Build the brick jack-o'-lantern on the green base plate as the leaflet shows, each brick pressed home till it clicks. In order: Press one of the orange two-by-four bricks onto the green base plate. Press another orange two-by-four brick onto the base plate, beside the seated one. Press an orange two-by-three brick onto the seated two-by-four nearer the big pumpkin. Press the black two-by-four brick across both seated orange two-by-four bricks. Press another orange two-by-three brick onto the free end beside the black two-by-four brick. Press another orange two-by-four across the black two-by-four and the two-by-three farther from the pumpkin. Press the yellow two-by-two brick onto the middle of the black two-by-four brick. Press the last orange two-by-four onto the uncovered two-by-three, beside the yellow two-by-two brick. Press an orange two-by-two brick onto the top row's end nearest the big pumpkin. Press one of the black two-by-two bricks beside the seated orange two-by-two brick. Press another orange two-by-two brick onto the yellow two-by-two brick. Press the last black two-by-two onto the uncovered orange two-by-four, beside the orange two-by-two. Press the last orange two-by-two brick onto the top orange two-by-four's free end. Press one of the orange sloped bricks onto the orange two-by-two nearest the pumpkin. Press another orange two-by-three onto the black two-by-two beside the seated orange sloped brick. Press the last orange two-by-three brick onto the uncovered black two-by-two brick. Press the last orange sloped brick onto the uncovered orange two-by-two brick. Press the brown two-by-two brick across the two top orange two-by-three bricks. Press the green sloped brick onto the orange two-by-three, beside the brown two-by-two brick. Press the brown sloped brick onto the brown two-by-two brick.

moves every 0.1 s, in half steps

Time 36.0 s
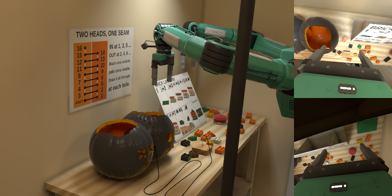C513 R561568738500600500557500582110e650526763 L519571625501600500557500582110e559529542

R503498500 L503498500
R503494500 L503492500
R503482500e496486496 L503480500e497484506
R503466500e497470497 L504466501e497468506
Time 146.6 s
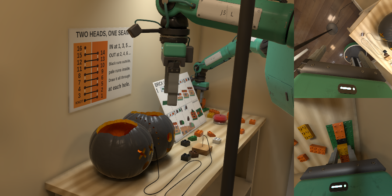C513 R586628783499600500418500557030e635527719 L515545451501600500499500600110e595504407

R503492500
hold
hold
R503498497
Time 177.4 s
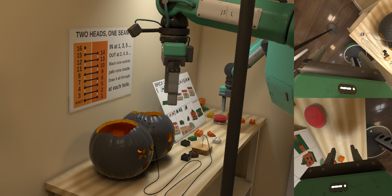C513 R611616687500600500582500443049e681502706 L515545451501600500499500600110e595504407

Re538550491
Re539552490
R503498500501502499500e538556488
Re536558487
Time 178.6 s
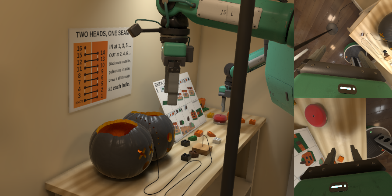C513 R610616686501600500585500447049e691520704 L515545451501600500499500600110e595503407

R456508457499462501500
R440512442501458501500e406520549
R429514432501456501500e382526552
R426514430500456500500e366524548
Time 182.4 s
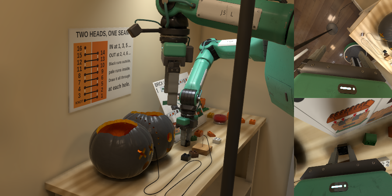C513 R551640631500600500567500575030e585538703 L515545451501600500499500600110e595504406

hold
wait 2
R503492500
R503484503
R506474511
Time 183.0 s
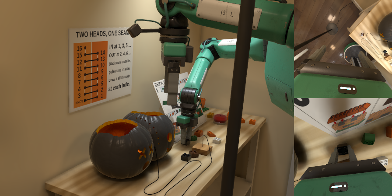C513 R551638631500600500567500575030e585538704 L515545451501600500499500600110e595504406

R511466524499502501500
R522462550499512501500
R533466576500522500500
R539472590501530499500e599476543
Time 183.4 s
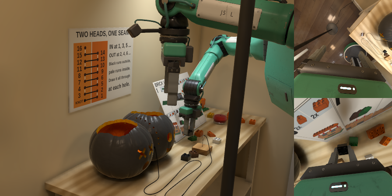C513 R556631644499600499575501566030e599533711 L515545451501600500499500600110e595504406

R541474595501532499500e603476535
R541478595500532500500
R541480595500532500500
R542480596500532500500
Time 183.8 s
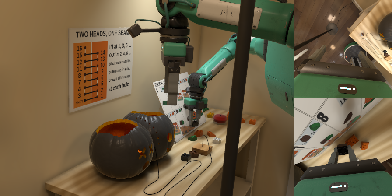C513 R565626665500600499589501546030e625529718 L515545451501600500499500600110e595504406

R542480596500532500500
R542480596501532499500
R541480595501532499500e597498492
R541480595500532500500
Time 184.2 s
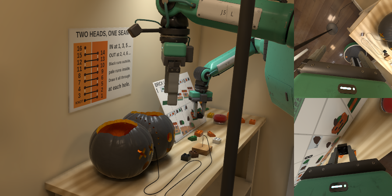C513 R573622686500600499597501523030e649527718 L515545451501600500499500600110e595504407

R541478595501532501500
R541478595500532500500
R541480595500532500500e563502482
R542480596501532499500e556502483
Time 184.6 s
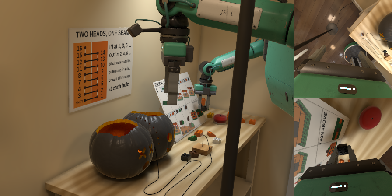C513 R582617707499600499600501498030e667527715 L515545451501600500499500600110e595504407

R541478595501532499500e547502484
R541480595500532500500e540500486
R541480595501532501500e535504486
R541478595503532500500e526502489
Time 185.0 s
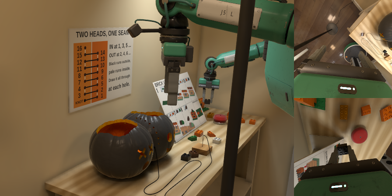C513 R591613728499600499596501474030e677528711 L515545451501600500499500600110e595504407

R539480593501532499500e514502494
R534482596500532500500e504500498
R527484598501532501500e490502505
R514490600503530500500e474506511
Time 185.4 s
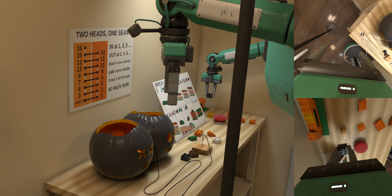C513 R597610750499600499587501451030e678528711 L515545451501600500499500600110e595504407

R500496600503524500500e457508517
R476506594500514500500e430506526
R455516584
R445520569503500500500
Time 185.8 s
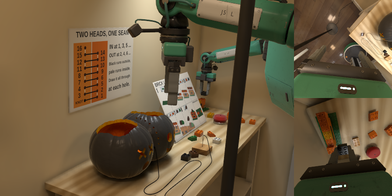C513 R590612770499600498582500443030e664529716 L515545451501600500499500600110e595504407

R446520556
R458518543
R470514530
R485508513
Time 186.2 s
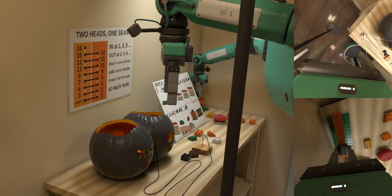C513 R582616779499600499582501443030e647529719 L515545451501600500499500600110e595504407

hold
hold
hold
hold
hold
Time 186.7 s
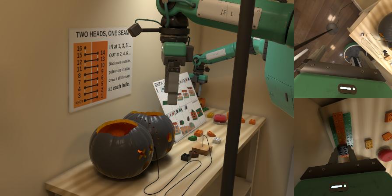C513 R582617779499600500582501443030e646529719 L515545451501600500499500600110e595504407

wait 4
R501494496
hold
hold
hold
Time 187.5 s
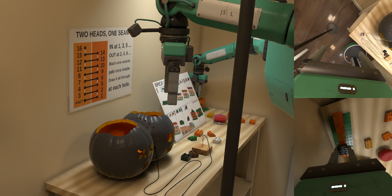C513 R582616778499600500582501443030e646529719 L515545451501600500499500600110e595504407

R500510497
R500524497499502499500
R500526497
R498520496
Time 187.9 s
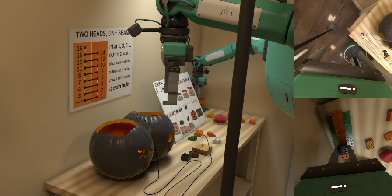C513 R581621778500600499582500442030e643529719 L515545451501600500499500600110e595504407

R501512496
R500506497
R500504497
R500506497
